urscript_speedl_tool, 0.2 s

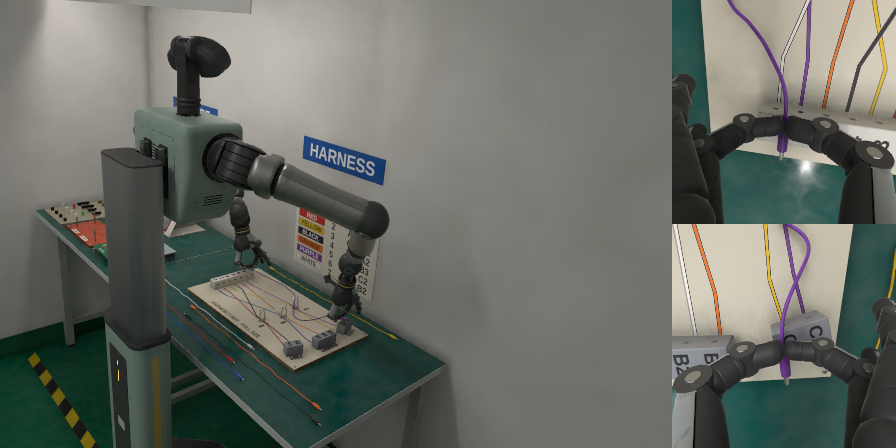R 92 909 1572, -6 97 23, 65 -14 75, 0, tips 0 -9 128, 23 77 145, 0 7 130, -23 77 145. L -263 909 1908, 22 97 -4, -70 13 -70, 0, tips 0 9 129, 23 -77 146, 0 -8 131, -23 -77 145. Base. Camera 977, 3 34 94, 100 -9 0

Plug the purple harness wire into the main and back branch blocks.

speedl(in_tool([0.173, 0.065, 0.068, 0.09, 0.07, -0.48]), a=5) # right
rq_move(255) # right
set_thumb([0.000, 0.000, 0.000]) # right
set_index([0.000, 0.000, 0.000]) # right
set_middle([0.000, 0.000, 0.000]) # right
set_ring([0.000, 0.000, 0.000]) # right
speedl(in_tool([0.148, 0.040, 0.045, 0.00, 0.00, 0.00]), a=5) # left
rq_move(255) # left
set_thumb([0.000, 0.000, 0.000]) # left
set_index([0.000, 0.000, 0.000]) # left
set_middle([0.000, 0.000, 0.000]) # left
set_ring([0.000, 0.000, 0.000]) # left
set_base([0.000, 0.000, 0.00])
